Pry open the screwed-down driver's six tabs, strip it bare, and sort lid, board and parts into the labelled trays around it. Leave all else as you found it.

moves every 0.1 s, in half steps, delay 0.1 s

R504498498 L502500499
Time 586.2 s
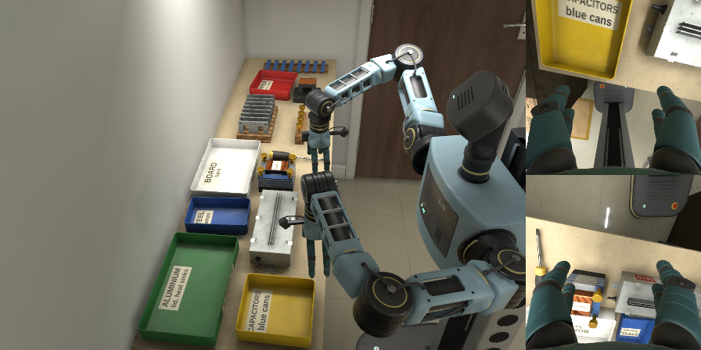C539 R533724540500600500505500400112t519434631i519566631m481566631r481434631e601656572 L522721444500600500495500600111t519566631i519434631m481434631r481566631e544675372

B503497498
B511490491
R500500500 L500500500 B521479483
B530469475
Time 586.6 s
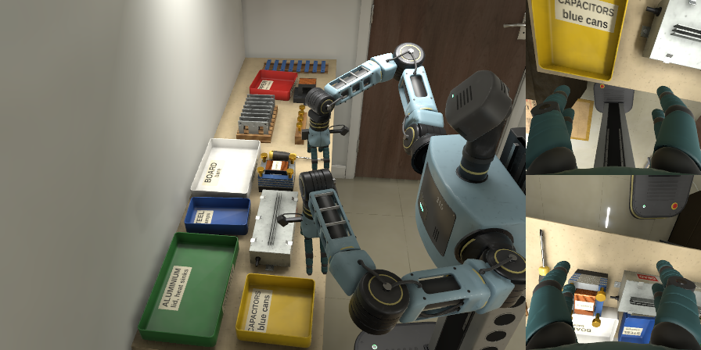C539 R532723543500600500503500400112t519434631i519566631m481566631r481434631e601656574 L519720447500600500497500600111t519566631i519434631m481434631r481566631e542675374

B537462469
B541458465
L503498501 B542456464
B541458466
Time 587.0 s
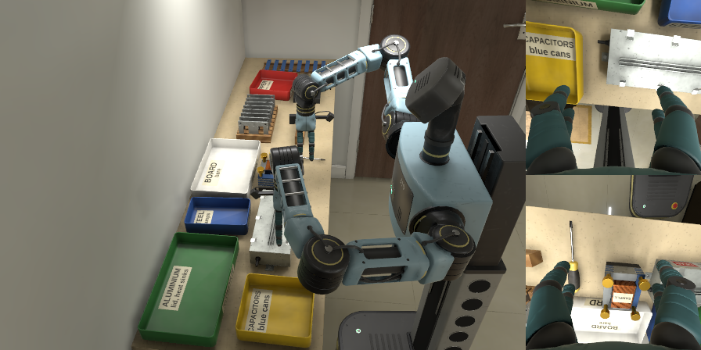C539 R523724568500600500494500400112t519434631i519566631m481566631r481434631e596656590 L502721474500600500506500600111t519566631i519434631m481434631r481566631e520675396

B536463470
R505496496 B529470475
B520479482
B511489491
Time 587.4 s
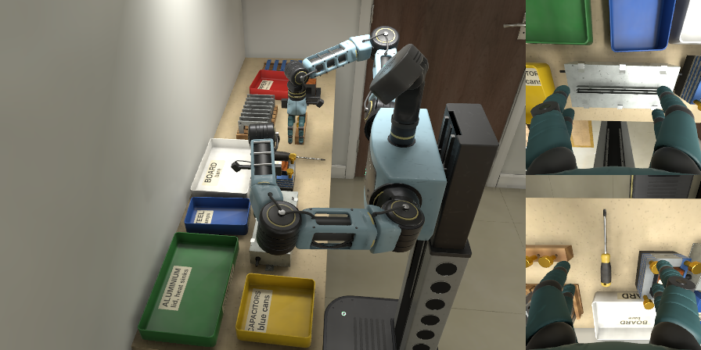C539 R519724591500600499486499401112t519434631i519566631m481566631r481434631e593656607 L489721499500600499514501599111t519566631i519434631m481434631r481566631e500675421

hold
hold
hold
hold
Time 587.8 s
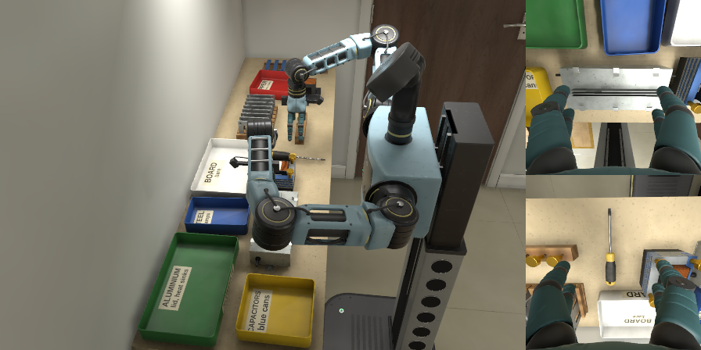C539 R519723592500600500485500401112t519434631i519566631m481566631r481434631e593656610 L489720501500600500515500599111t519566631i519434631m481434631r481566631e496675425

hold
hold
hold
hold
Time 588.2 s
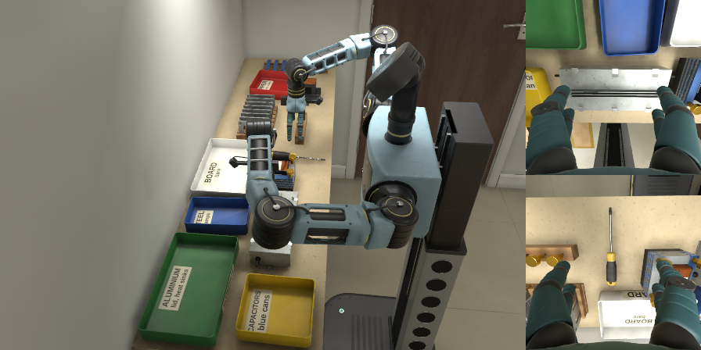C539 R519724593500600500485500401112t519434631i519566631m481566631r481434631e592656610 L488721502500600500515500599111t519566631i519434631m481434631r481566631e496675426

R501498497500494500500t500508500i500492500m500492500r500508500
R500500500500486500500t500512500i500488500m500488500r500512500
R498500501501474502500t500511500i500489500m500489500r500511500
R498498501501458502500t500511499i500490499m500490499r500510499
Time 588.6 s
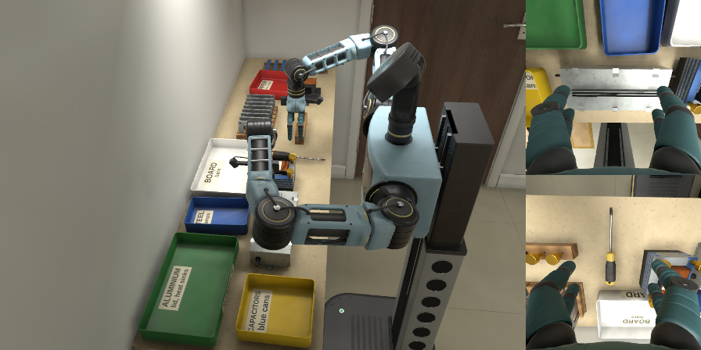C539 R519724593500600500489500401097t519444631i519557632m481557632r481443632e592656610 L488721501500600500515500599111t519566631i519434631m481434631r481566631e496675426

R496498500500440504500t500511500i500489500m500489500r500511500
R494498501500424504500t500511500i500489500m500489500r500511500
R493498503498412505500t500512500i500488500m500488500r500512500
R491498504498404505500t500512500i500489500m500489500r500511500
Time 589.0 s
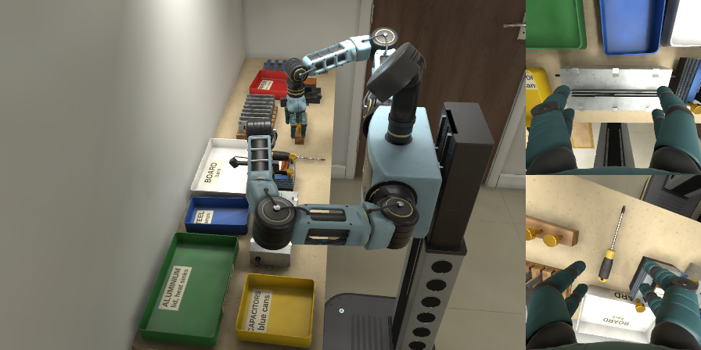C539 R517724594499600499521500402072t519457631i519545631m481545631r481455631e592659612 L488721501500600500515500599111t519566631i519434631m481434631r481566631e496675426

R489498505498400505500t500512500i500489500m500489500r500511500
R490500502498398505500t500505500i500489500m500489500r500511500
R488500503496398506500t500504500i500495500m500495500r500505500
R489498505495396504500i500495500m500495500r500505500
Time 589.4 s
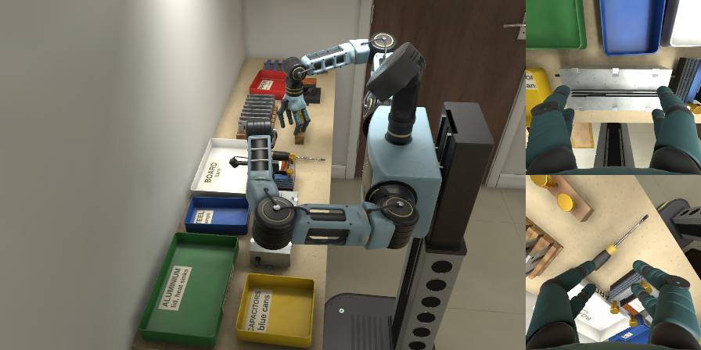C539 R516724595497600496567499426048t519469631i519532631m481532631r481468631e592663613 L488721501500600500515500599111t519566631i519434631m481434631r481566631e496675426

R489498505495396504500t500510498i500488497m500488497r500512497
R491498504495396504500t500501499i500498499m500498499r500502499
R490500502495396503500t500499500i500501500m500501500r500499500
R491500504495398503500e471540509
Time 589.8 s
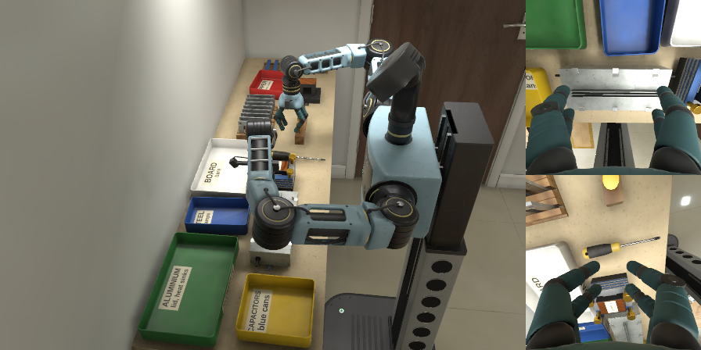C539 R514724595498600492596500473036t519474630i519526630m481526630r481474630e590669615 L488721501500600500515500599111t519566631i519434631m481434631r481566631e496675426

R489500505494398501500e469510503
R489498505496398500500
R488498503496396500500
R487498501495396498500
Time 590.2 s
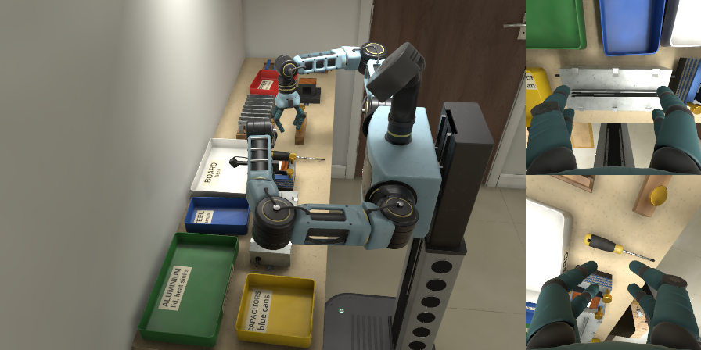C539 R512724597504599489596500527041t519471631i519529631m481529631r481471631e586673616 L488721501500600500515500599111t519566631i519434631m481434631r481566631e496675426

R487498500495396498500
R487498500495396498500
R487500501497398497500
R489506501497404497500
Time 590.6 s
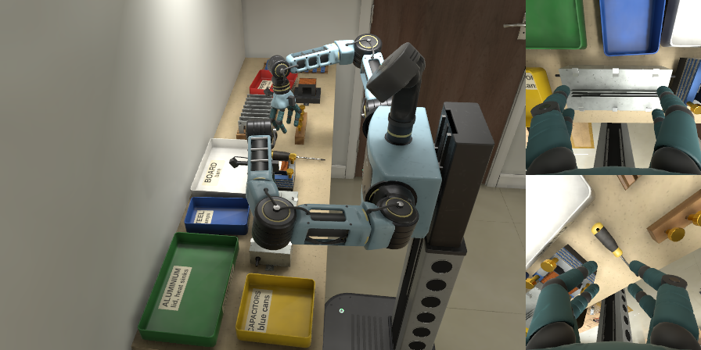C539 R510724597511599490567500574041t519471631i519529631m481529631r481471631e580665614 L488721501500600500515500599111t519566631i519434631m481434631r481566631e496675426

R492528502497416497500
R494550501498430496500
R496564500499448498500
R497564499499464498500
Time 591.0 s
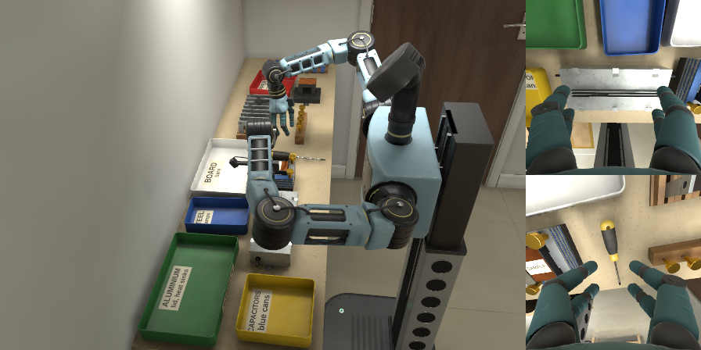C539 R508729598516599495529500596041t519471631i519529631m481529631r481471631e574661613 L488721501500600500515500599111t519566631i519434631m481434631r481566631e496675426

R499546498
R502526499500490500500
hold
hold
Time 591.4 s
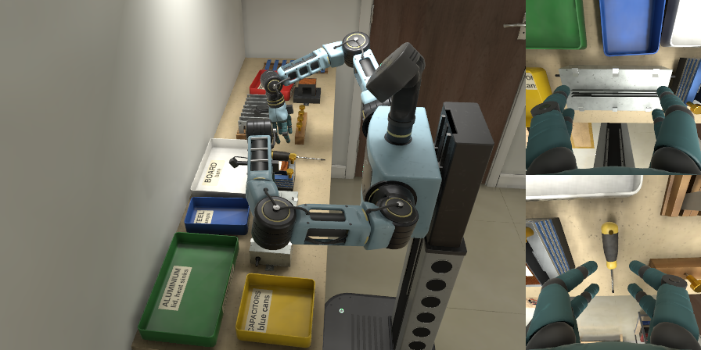C539 R508736598518598497517500599041t519471631i519529631m481529631r481471631e571662613 L488721501500600500515500599111t519566631i519434631m481434631r481566631e496675426

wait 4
R503496497
hold
hold
R503498497
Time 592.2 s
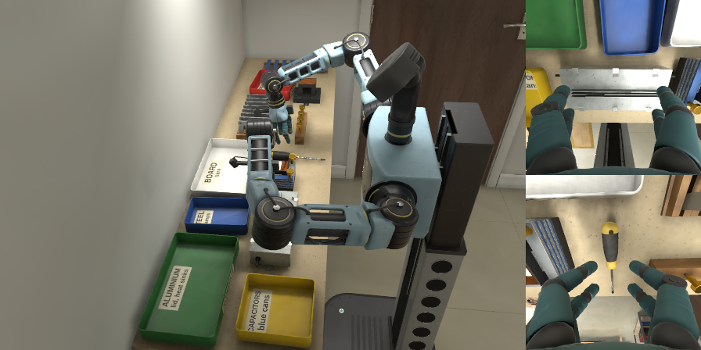C539 R508736598518598497517500599041t519471631i519529631m481529631r481471631e571662613 L488721501500600500515500599111t519566631i519434631m481434631r481566631e496675426

R503498497
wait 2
R503498497496500502500
R503500497490498502500
R504514494482498504500
R504534494478498504500
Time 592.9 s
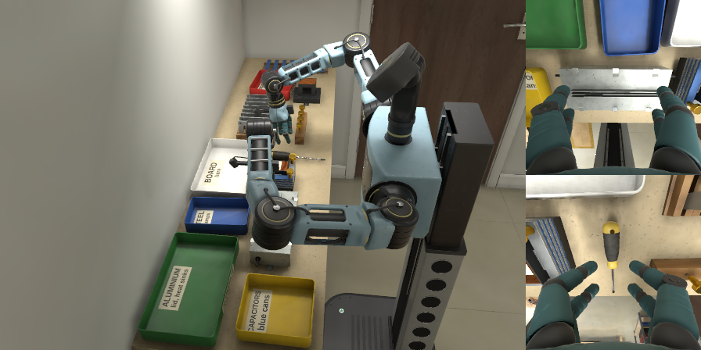C539 R508736597517598495517502599041t519471631i519529631m481529631r481471631e572663613 L488721501500600500515500599111t519566631i519434631m481434631r481566631e496675426

R504564494480498505500
R503588497
R503592497
R504582498496500502500
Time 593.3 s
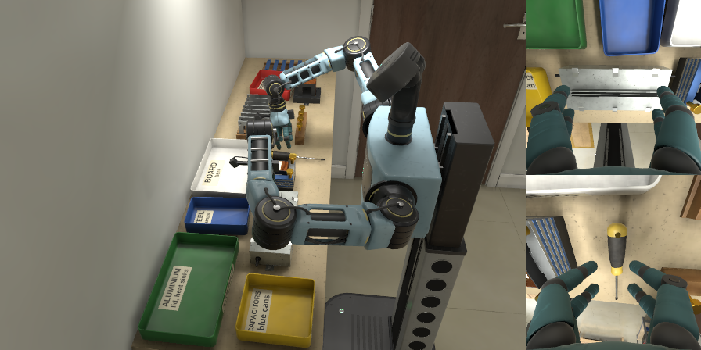C539 R508744597515598485515513598041t519471631i519529631m481529631r481471631e572667614 L488721501500600500515500599111t519566631i519434631m481434631r481566631e496675426

R503558497
R504540498
hold
hold
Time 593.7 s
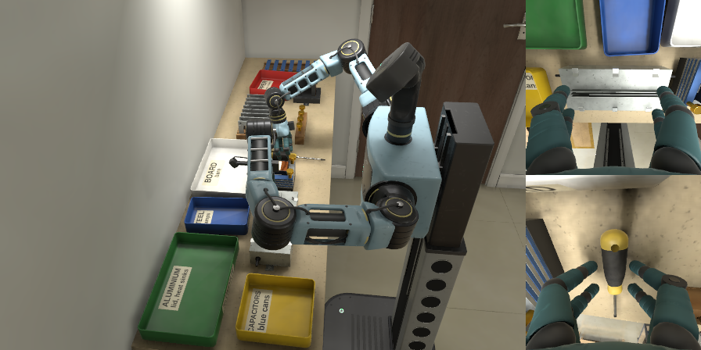C539 R508755597515597483515514598041t519471631i519529631m481529631r481471631e569669614 L488721501500600500515500599111t519566631i519434631m481434631r481566631e496675426

hold
hold
Rt500505500i500495500m500495500r500505500
hold
Rt500505500i500495500m500495500r500505500
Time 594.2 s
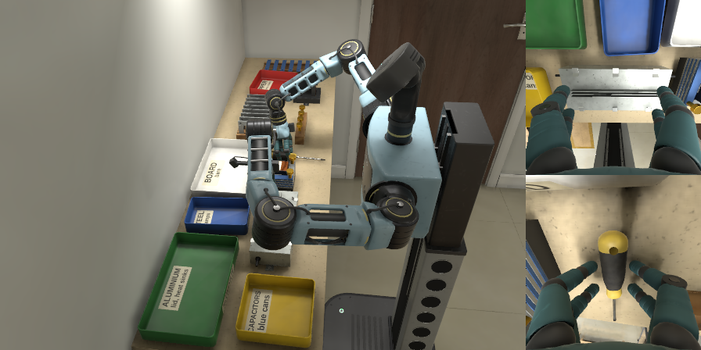C539 R508756597515598483515514598040t519472631i519528631m481528631r481472631e569669614 L488721501500600500515500599111t519566631i519434631m481434631r481566631e496675426

Rt500505500i500495500m500495500r500505500
Rt500505500i500495500m500495500r500505500
Rt500499500i500500501m500495500r500505500
Rt500499500i500501500m500495500r500505500
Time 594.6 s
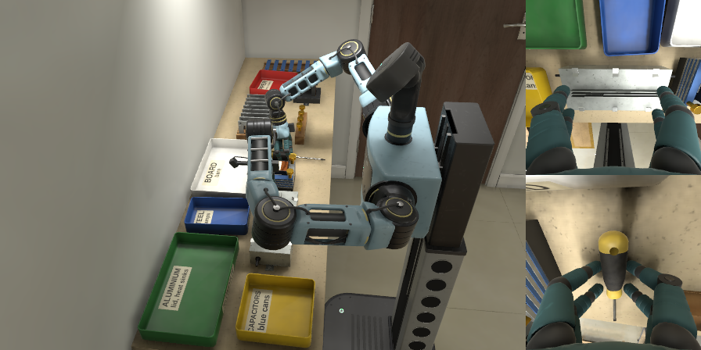C539 R508756597515598483515514598029t519478631i519524631m481522631r481478631e569669614 L488721501500600500515500599111t519566631i519434631m481434631r481566631e496675426

Rm500495500r500505500
Rm500498500r500505500
Rt500509497i500485495m500487495r500513495
Rt500527488i500460479m500463478r500537478
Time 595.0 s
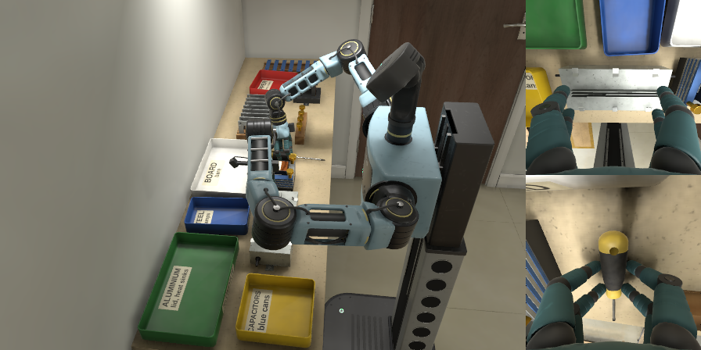C539 R508756597515598483515514598031t519477631i519524631m481519631r481482631e569669614 L488721501500600500515500599111t519566631i519434631m481434631r481566631e496675426

Rt500539476i500447456m500449454r500550454
R501496497t500541471i500446448m500448447r500551446 L501500497
R501480497t500540472i500446448r500550447 L499500487
R500456496m500450448r500549449 L493500470
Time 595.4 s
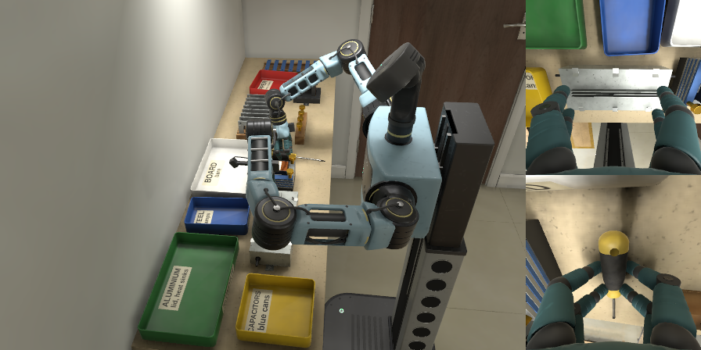C539 R508756597515597483515514598024t519481629i519521630m481515630r481486630e569669614 L488721501500600500515500599111t519566631i519434631m481434631r481566631e496675426

R494420483502502504500t500539473r500548450 L488498440
R487388466503504507500i500446447r500547451e522480499 L479498406
R473366436508506512500e509464491 L469498371
R457356407510510517500e491442480 L460498342
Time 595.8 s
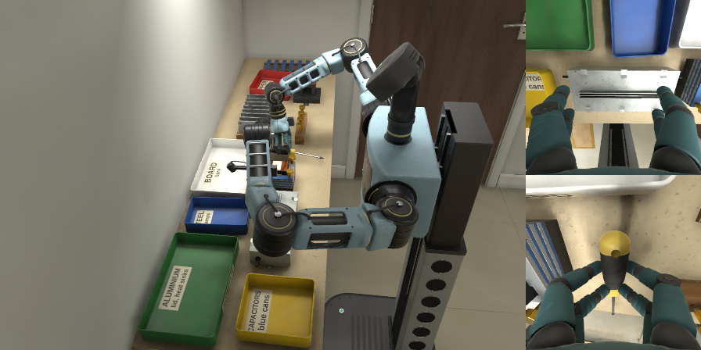C539 R507747595513598484516514598024t519481629i519521631m481514630r481488629e572667614 L486721495500600500515500599111t519566631i519434631m481434631r481566631e497676419

R442356375514514525500 L455500320
R430362352515516528500 L452500311
R424388335517518532500 L452500304
R420420326518518534500e414398405 L452498304
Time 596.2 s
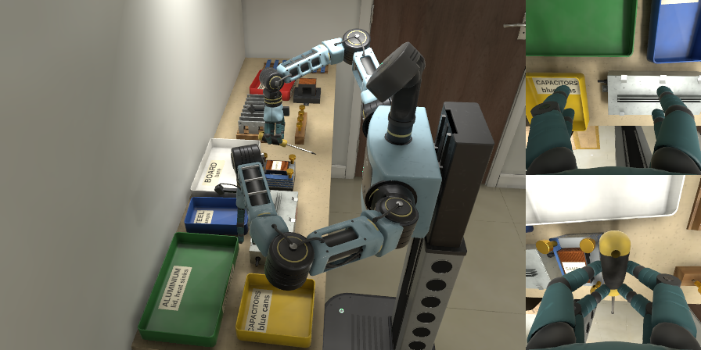C539 R498725579501600491521509597024t520481629i519521631m481514630r481488629e569656610 L479721469500600501515499599111t519566631i519434631m481434631r481566631e505678398

R421456323518518534500e398430404 L451498302
R421480329517516532500i500446446m500452449r500547452e387464409 L452498304
R432494348513514529500e391494420 L451498307
R444502374511512524500e399520439 L453498312
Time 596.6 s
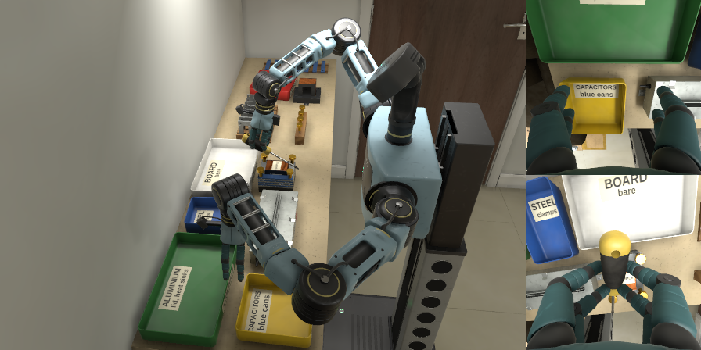C539 R485715554484599503529502596024t520481629i519521630m481513630r481488629e554643596 L471721440500600501515499599111t519566631i519434631m481434631r481566631e518680381

R461518410507508519500e417542463 L459498330
R476536443503506512500e433554484 L466498355
R487542471e454550497 L475498393
R495538489e471542504 L482498427
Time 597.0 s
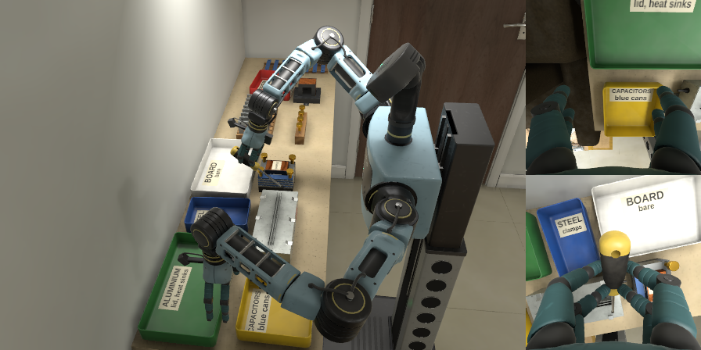C539 R477717537474596510534499594024t520481629i519521630m481513630r481488629e541647588 L463721412501600501515499599111t519566631i519434631m481434631r481566631e528681374

R498524496e485526505 L490498459
Re491516504
hold
Rt499539473m500452450r500547453 L501498497
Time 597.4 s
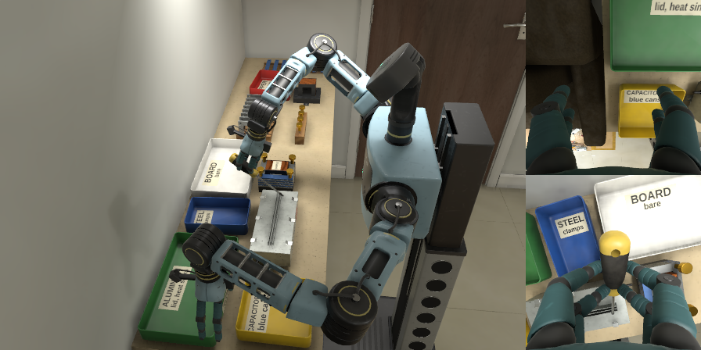C539 R476721536474596510535500594024t520481629i519521631m481513630r481488629e537652589 L461721403500600500515500599111t519566631i519434631m481434631r481566631e529681373

hold
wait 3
L503496503
L504496505
hold
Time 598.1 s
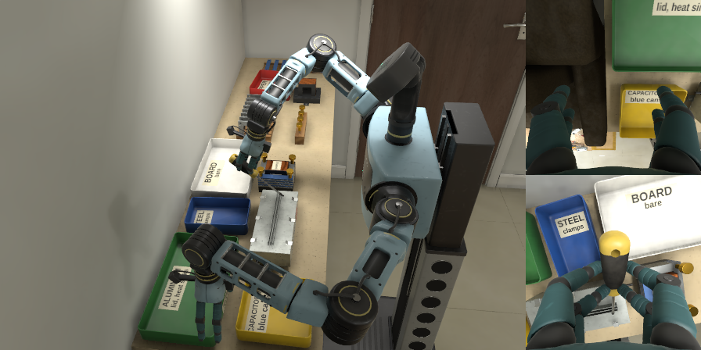C539 R476721535474596510535500594024t519481629i519521631m481513630r481488629e537652589 L461721403500600500515500599111t519566631i519434631m481434631r481566631e529681373

hold
L503498501
Ri500446445r501547454
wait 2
R506480508
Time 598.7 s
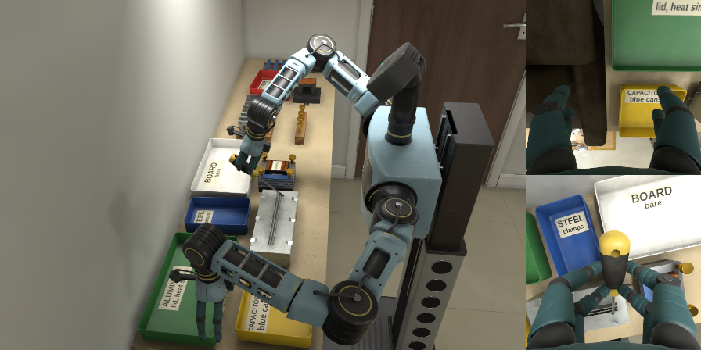C539 R476721535474596510535500594024t519481629i519521630m481513630r481488629e537652589 L461720403500600500515500599111t519566631i519434631m481434631r481566631e530681373

R514458516
R527432529502500504500
R543416546
R567410573e582494563
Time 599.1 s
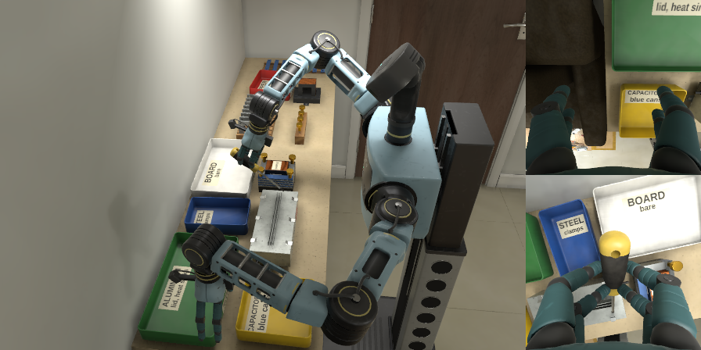C539 R478715538473596510535500594024t519481629i519521630m481513630r481488629e540650591 L461720403500600500515500599111t519566631i519434631m481434631r481566631e530681373

R588416596e604512582
R606430616e622536593
R615448625e631560594
R609468617
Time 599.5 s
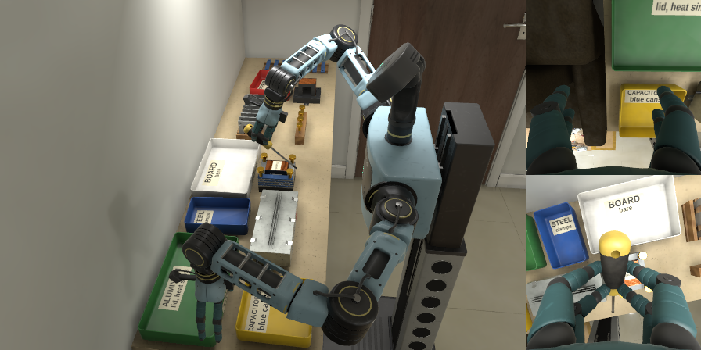C539 R491702552472595510535500594024t519481629i519521630m481513630r481488629e555651602 L461720403500600500515500599111t519566631i519434631m481434631r481566631e530681373

R594482600t499539474i501446444m501452450r501546455
R566492567
hold
hold
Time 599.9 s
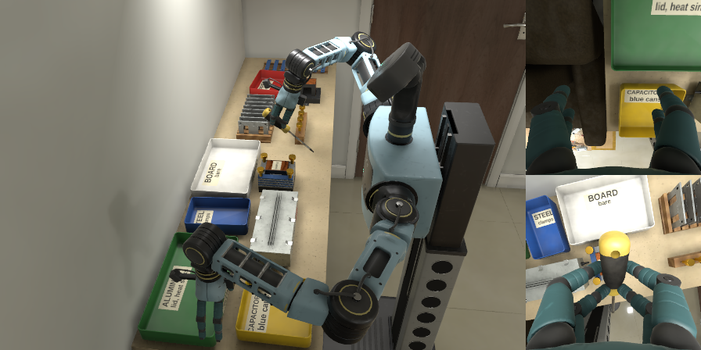C539 R504699567472595510535501594024t519481629i519521630m481513630r481488629e572662613 L461720403500600500515500599111t519566631i519434631m481434631r481566631e529681373

hold
hold
hold
hold
R503500501
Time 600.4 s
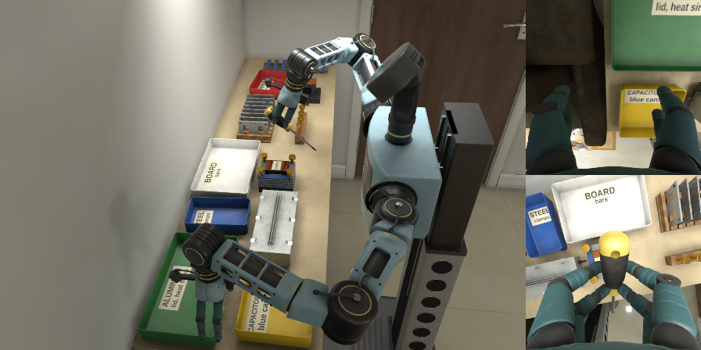C539 R505699567473596510535500594024t519481629i519521630m481513630r481488629e574663614 L461720403500600500515500599111t519566631i519434631m481434631r481566631e529681373

R503500503
R502502504
hold
R503500503
Ri501447444m501452451r501546456
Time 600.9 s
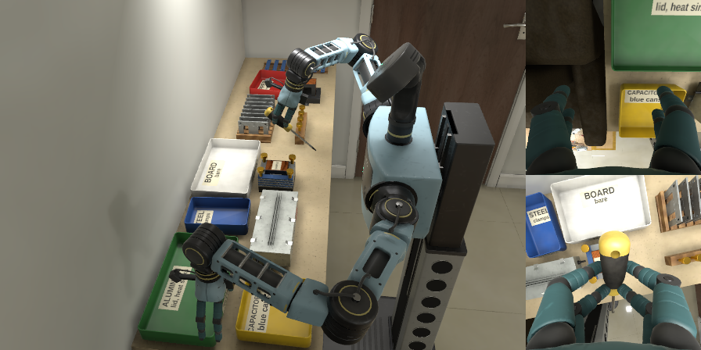C539 R505700568473596510535500594024t519481629i519521630m481513630r481488629e574664614 L461720403500600500515500599111t519566631i519434631m481434631r481566631e529681373

hold
hold
R503504516490500502500
R503508536478500504500
R505514555467500504500
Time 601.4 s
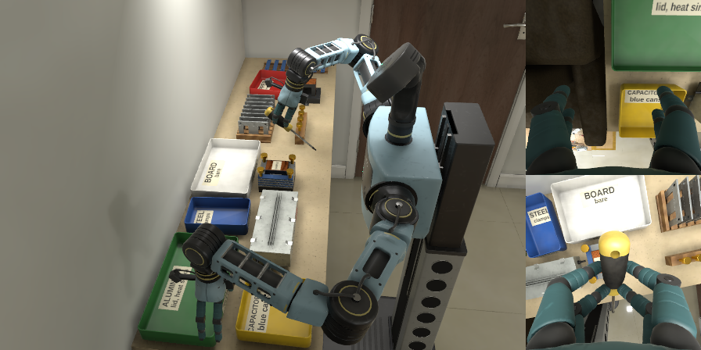C539 R505700569472596508535502594024t519481629i519521630m481513630r481488629e575665614 L461720403500600500515500599111t519566631i519434631m481434631r481566631e529681373

R507518567460500505500
R508520569460500505500
R506518561463500506500
R506512541
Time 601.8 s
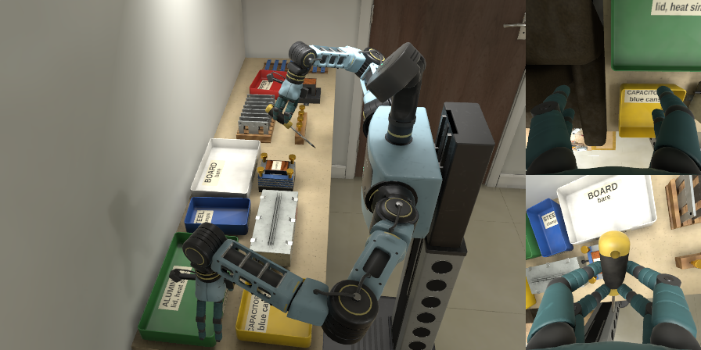C539 R506703578470595489534522591024t519481629i519521630m481513630r481488629e584678617 L461720403500600500515500599111t519566631i519434631m481434631r481566631e529681373

R504506522
hold
Ri501447443m501452451r501546457
hold
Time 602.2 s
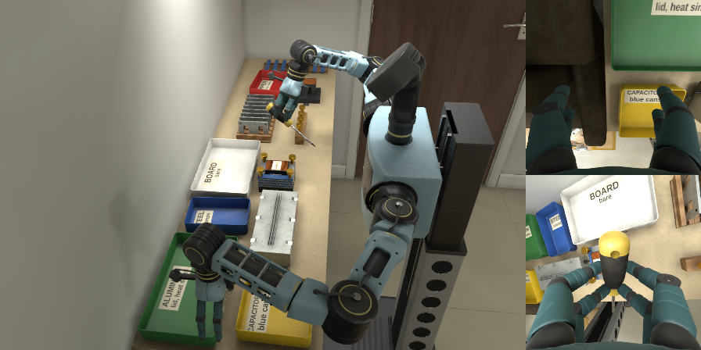C539 R506704582468593481534530589024t519481629i519521630m481513630r481488629e589685617 L461720403500600500515500599111t519566631i519434631m481434631r481566631e529681373

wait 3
R502498499
hold
R502498499498500501500
hold
R502498499
hold
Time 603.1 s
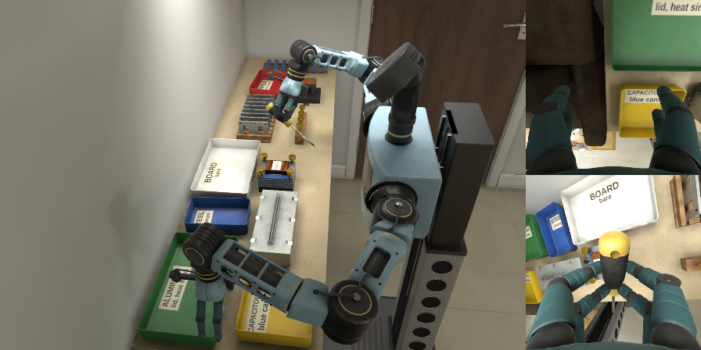C539 R506704582468593481534530589024t519481629i519521630m481513630r481488629e589685617 L461720403500600500515500599111t519566631i519434631m481434631r481566631e529681373

hold
R493496481504500498500i501447443m501452451r501546458
R482492462505500497500
R465488434511500495500
R451484413513500494500
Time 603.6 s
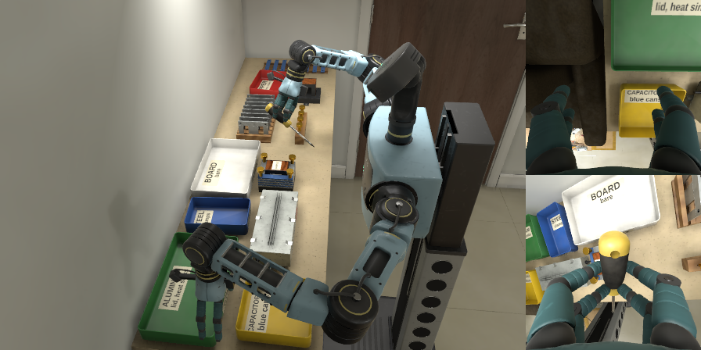C539 R505703580468593482534529589024t519481629i519521630m481513630r481488629e587683617 L461720403500600500515500599111t519566631i519434631m481434631r481566631e529681373

R438484394516498492500e395376469
R430486382518498492500e378374450
R426494373520498491500
R424504372520498491500
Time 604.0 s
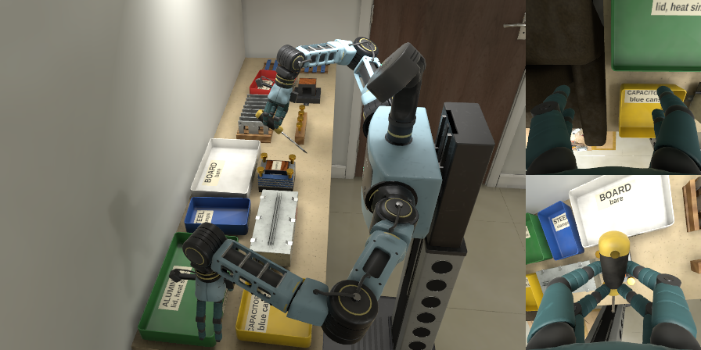C539 R496701566473596490535520592024t519481629i519521630m481513630r481488629e573665614 L461720403500600500515500599111t519566631i519434631m481434631r481566631e529681373

R427518380521498493500
R434530390519498493500i501447442m501452451r501546458
R444546407517496494500
R453558422515498495500i501447442m501452451r501546458e410486418
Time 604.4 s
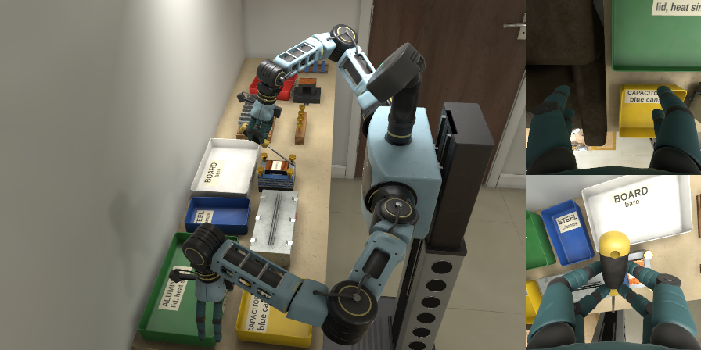C539 R484703548478598501535507593024t519481629i519521630m481513630r481488629e553649600 L461720403500600500515500599111t519566631i519434631m481434631r481566631e529681373

R464568442i501447442m501452451r501546458
R474570457i501447442m501452451r501546458e440522461
R484564474i501447442m501452451r501546458e457532483
R491556484i501447442m501452451r501546458e470534496
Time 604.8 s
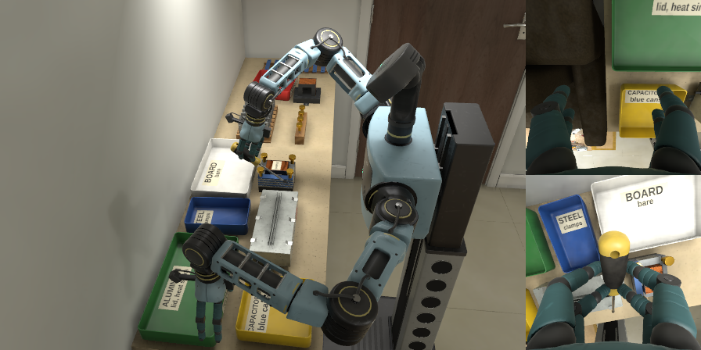C539 R477713538481598508535499594024t519481629i519521630m481513630r481488629e540648589 L461720403500600500515500599111t519566631i519434631m481434631r481566631e530681373

R497542493i501447442m501452451r501546458e478530499
R500530496i501447442m501452451r501546458
R501518497i501447442m501452451r501546458
Ri501447442m501452451r501546459
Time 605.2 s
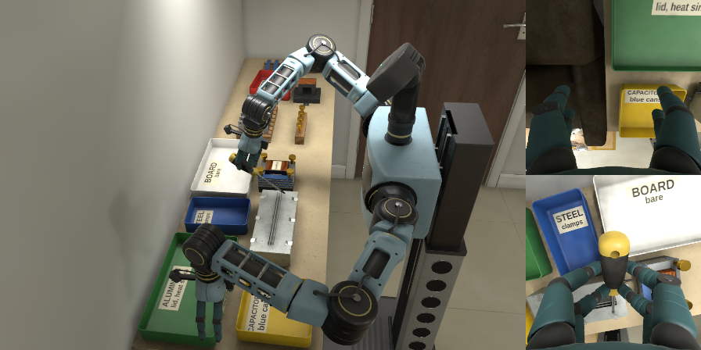C539 R476720536481598508534500594024t519481629i519521630m481513630r481488629e536652588 L461720403500600500515500599111t519566631i519434631m481434631r481566631e530681373

Ri501447442m501452451r501546459
Ri501447442m501452451r501546459
Ri501447442m501452451r501546458
Ri501447442m501452451r501546458
Ri501447442m501452451r501546459
Ri501448442m501452451r501546459
R503498503i501448441m501453451r501546458
Ri501448442m501453451r501546459
Ri501448442m501453451r501546458
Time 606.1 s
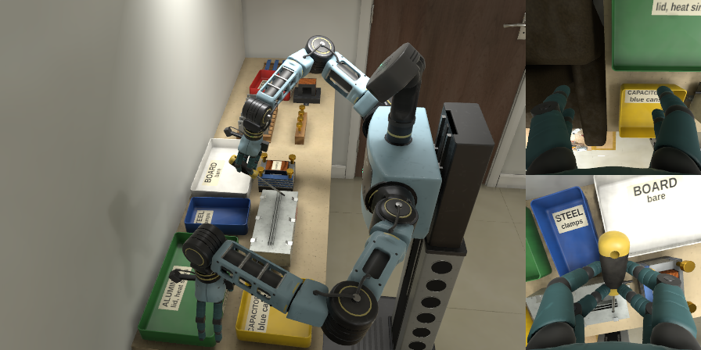C539 R476722535481598507534500594024t519480629i519521630m481513629r481488629e536653588 L461720403500600500515500599111t519566631i519434631m481434631r481566631e530681373

R502500504i501448442m501453451r501546459
Ri501448442m501453451r501546459
Ri501448442m501453451r501546459
Ri501448442m501453451r501546459
Ri501448442m501453451r501546459
R504486505i501448442m501453452r502546459
R507466506i501448442m501453452r502546459
R513442514i501448442m501453452r502546459
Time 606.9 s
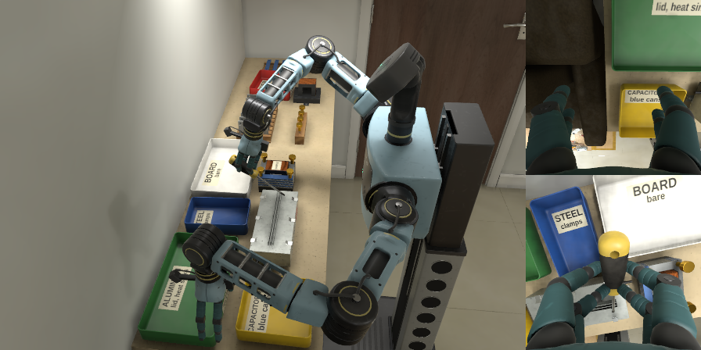C539 R476721536481598507534500594024t519480629i519521630m481513629r481488629e536653589 L461720403500600500515500599111t519566631i519434631m481434631r481566631e530681373

R521424526t499539474i501448441m501453451r502546459
R531416543497500499500i501448441m501453451r502546459e545488536
R542418562494498501500i501448441m501453451r502546459e561500556
R554430583487500501500i501448442m501453452r502546459
